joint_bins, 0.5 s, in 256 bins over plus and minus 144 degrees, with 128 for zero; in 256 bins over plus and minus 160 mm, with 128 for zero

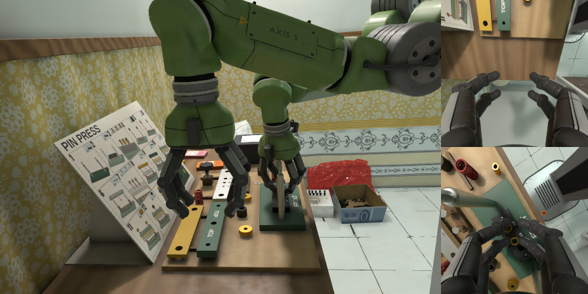R joints -38 -14 44 62 128 127 22, 363 -13 65, -8 -19 -98, -86 50 -3, 11, tips 18 -14 147, 18 13 146, -18 14 147, -18 -14 147. L joints 17 -7 53 66 57 -144 40, 485 322 196, 0 0 -100, -100 0 0, 50, tips 18 33 147, 18 -33 146, -18 -33 146, -18 33 146. Torso joints 824. Base. Camera 393 753 420, 14 -94 -31, -99 -12 -9

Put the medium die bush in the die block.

128 128 128 128 128 127 128 50 128 123 128 128 133 128 128 135 127 128 121 128 128 128 128 128 128 128 128 101 128 128 128 128 128 128 128 128 128 128 128 128 128 128 128 128
